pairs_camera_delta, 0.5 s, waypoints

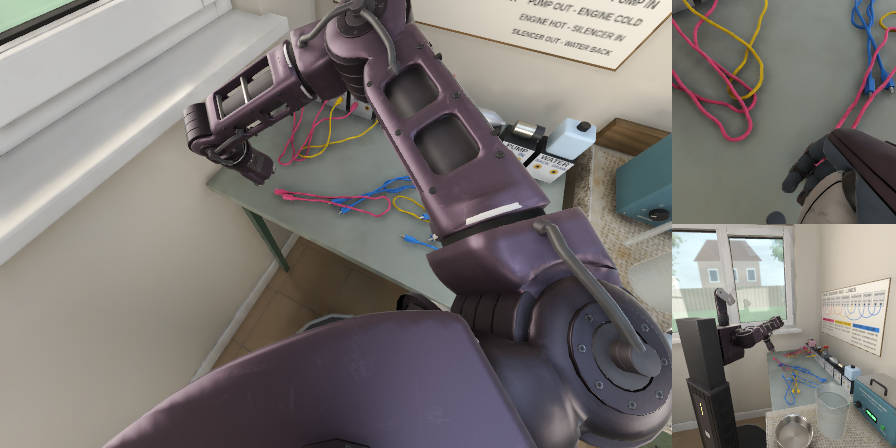R -198 -132 572, -50 1 87, 85 22 49, 10, tips 15 24 91, 15 55 92, 5 37 62, -8 34 56, -18 33 51. Base. Head -19 62. Camera 517, 0 -47 -88

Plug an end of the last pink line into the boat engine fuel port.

position x=+38 y=+18 z=+0 rotation rx=-0.5 ry=-0.2 rz=-36.8 grip=+1 thumb thumb_x=+0 thumb_y=+0 thumb_z=+0 middle middle_x=+0 middle_y=+0 middle_z=+0 ring ring_x=+0 ring_y=+0 ring_z=+0 little little_x=+0 little_y=+0 little_z=+0 | base forward=+0 left=+0 turn_left=+0.0 | head pan=+0.1 tilt=+0.0
